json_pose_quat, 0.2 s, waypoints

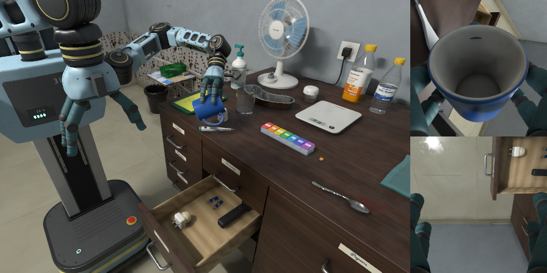R 505 36 977, 0 0 -100, 0 100 0, 112, tips 19 -66 131, 19 66 131, -19 66 131, -19 -66 131. L 364 423 861, 44 -57 -69, 38 -58 72, 69, tips 19 42 131, 19 -43 132, -19 -42 132, -19 42 132. Camera 921 -57 1222, -64 53 -56, 63 77 0
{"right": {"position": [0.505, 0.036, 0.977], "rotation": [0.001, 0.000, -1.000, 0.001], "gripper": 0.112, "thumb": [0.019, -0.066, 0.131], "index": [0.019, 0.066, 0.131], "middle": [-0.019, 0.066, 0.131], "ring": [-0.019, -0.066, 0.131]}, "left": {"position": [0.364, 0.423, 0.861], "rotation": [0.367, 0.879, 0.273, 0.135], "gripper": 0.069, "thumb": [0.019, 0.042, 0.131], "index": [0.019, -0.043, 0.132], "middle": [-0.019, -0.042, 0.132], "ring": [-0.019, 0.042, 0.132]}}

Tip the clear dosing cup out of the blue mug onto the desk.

{"right": {"position": [0.504, 0.036, 0.977], "rotation": [0.000, 0.000, -1.000, 0.001]}, "left": {"position": [0.415, 0.441, 0.867], "rotation": [0.319, 0.893, 0.231, 0.218], "gripper": 0.054, "thumb": [0.019, 0.012, 0.125], "index": [0.019, 0.003, 0.119], "middle": [-0.019, 0.004, 0.118], "ring": [-0.019, -0.003, 0.119]}}
